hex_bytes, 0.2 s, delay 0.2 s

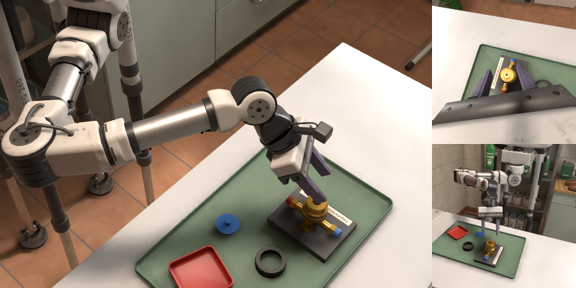R 198 869 646, 59 79 -15, -25 0 -97, 52. Camera 1010, 1 76 65, 100 -1 0

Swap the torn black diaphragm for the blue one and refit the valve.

78E80D887800800800D0E
